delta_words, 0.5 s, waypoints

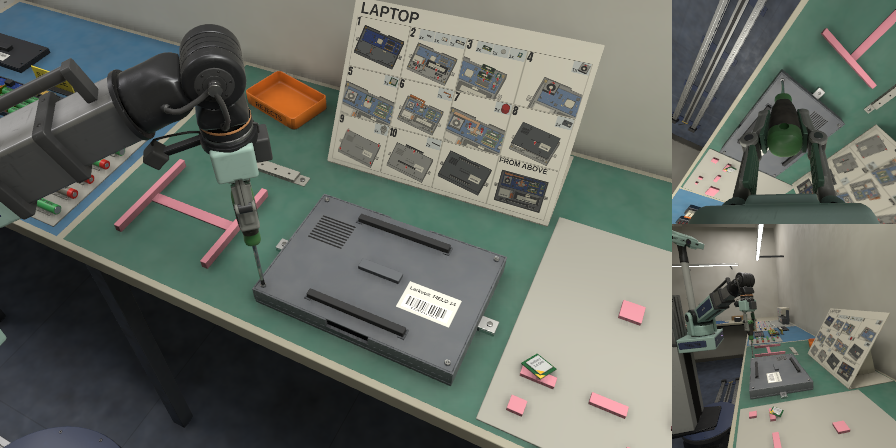R -157 620 597, 0 100 0, -22 0 98, 31. Base. Camera 820, -4 74 67, 100 6 0

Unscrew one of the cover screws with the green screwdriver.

R left 4 down 4 near 1 ccw 81 close 9 B500500500
